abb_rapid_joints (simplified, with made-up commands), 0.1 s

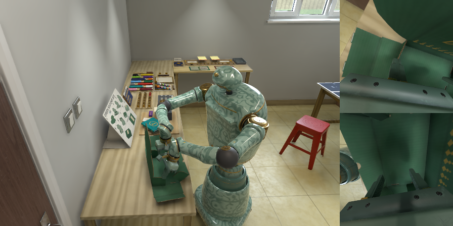R joints 86 14 -81 92 115 -118 30, 486 -19 75, 1 -1 -100, 100 -7 1, 69. L joints 107 32 -110 106 90 -78 98, 552 126 73, 36 -3 -93, -8 -100 0, 0. Torso joints 258. Base. Camera 862 959 990, -33 -80 -50, -92 38 0
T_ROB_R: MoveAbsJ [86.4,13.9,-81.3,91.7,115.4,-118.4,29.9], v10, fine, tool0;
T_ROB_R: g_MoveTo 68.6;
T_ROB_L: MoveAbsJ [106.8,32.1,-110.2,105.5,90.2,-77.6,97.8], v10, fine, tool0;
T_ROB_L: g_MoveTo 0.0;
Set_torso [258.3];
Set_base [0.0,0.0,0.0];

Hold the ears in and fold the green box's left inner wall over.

T_ROB_R: MoveAbsJ [92.7,17.8,-82.1,98.8,124.1,-120.7,37.6], v300, fine, tool0;
T_ROB_R: g_MoveTo 53.8;
T_ROB_L: MoveAbsJ [105.8,31.7,-110.6,104.4,90.8,-77.2,96.8], v80, fine, tool0;
T_ROB_L: g_MoveTo 0.4;
Set_torso [257.4];
Set_base [0.0,0.1,0.0];
